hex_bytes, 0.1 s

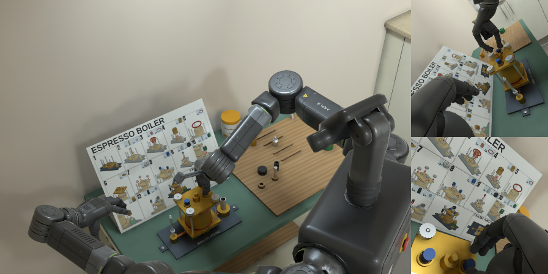R -66 1105 1024, -1 100 6, -28 -6 96, 21, tips 15 30 124, 24 63 126, 7 69 128, -10 40 67, -22 39 59. L -319 1072 857, 19 96 21, -61 28 -74, 96, tips 15 12 123, 21 -106 124, 4 -106 125, -13 -107 122, -28 -104 102. Base. Camera 1281, -4 66 75, 100 6 0

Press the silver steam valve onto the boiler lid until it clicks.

7FF7FC7FE800800800D3080080080080080080080A7F37F6800800800800800800800800800800800800000800800800800800800800800800800800800800800800800800800
